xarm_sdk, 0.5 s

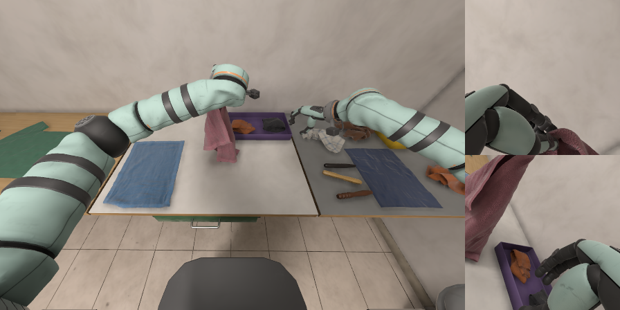R 552 -236 1084, 21 15 -97, 78 57 26, 37, tips 13 14 104, 18 64 105, 3 64 105. L 615 44 1200, 57 17 -80, -77 -22 -60, 0, tips 11 -32 105, 18 -44 106, 3 -45 106. Base. Head 0 45. Camera 106 -2 1438, 66 0 -75, 0 -100 0
right.set_servo_cartesian([551.9, -235.6, 1084.2, 165.0, -0.1, 126.3])
right.set_gripper_position(393)
right.move_thumb(12.6, 14.3, 104.1)
right.move_index(17.9, 63.9, 105.1)
right.move_middle(3.3, 64.5, 105.3)
left.set_servo_cartesian([614.9, 43.8, 1200.1, -143.5, 0.0, -73.8])
left.set_gripper_position(1)
left.move_thumb(11.2, -32.0, 104.7)
left.move_index(17.9, -44.3, 106.1)
left.move_middle(3.0, -45.2, 106.0)
base.move(0.0, 0.0, 0.0)
head.move(-0.1, 45.1)

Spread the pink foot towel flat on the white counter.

right.set_servo_cartesian([551.9, -235.7, 1084.1, 165.1, -0.1, 126.3])
right.set_gripper_position(395)
right.move_thumb(12.5, 14.4, 104.1)
right.move_index(17.1, 64.4, 105.4)
left.set_servo_cartesian([640.4, 67.9, 1169.2, -142.2, -0.1, -73.8])
left.set_gripper_position(0)
left.move_thumb(19.2, -73.5, 77.5)
left.move_index(14.9, -15.4, 88.9)
left.move_middle(4.4, -30.3, 96.9)
base.move(-0.1, -0.1, 0.0)
